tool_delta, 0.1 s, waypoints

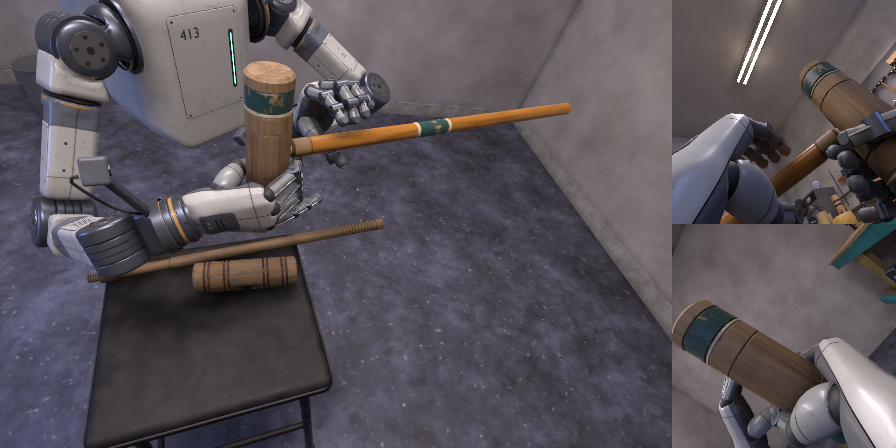R -36 280 375, 43 -15 89, 89 -9 -45, 4, tips 16 37 120, 20 63 123, 5 49 123, -12 57 120, -28 103 103. L 39 260 391, 47 0 -88, 3 100 2, 50, tips 15 -14 124, 21 -79 125, 4 -79 125, -13 -80 122, -28 -81 109. Camera 1245, 9 73 68, 99 -12 0

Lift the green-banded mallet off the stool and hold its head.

R502499501500501499496t499514495i501495499m500496498r500500500l500500500 L500500500499500500501t500500500i500500500m500499500r500500500l500500500
